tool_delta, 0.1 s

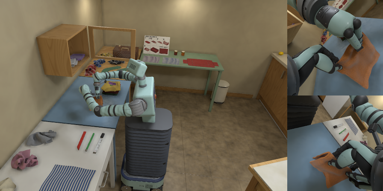R -379 1077 1626, 0 100 10, 3 10 -99, 3, tips 12 25 105, 18 40 105, 3 42 106. L -460 1077 1625, 0 99 14, 3 14 -99, 2, tips 13 -25 105, 18 -40 105, 3 -40 106. Base. Camera 1227, 3 54 84, 100 -5 0

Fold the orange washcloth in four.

R500500501506500500497t506541478i496475484m502485492 L500500501506500500498t505459478i496525484m502514491 B500500500
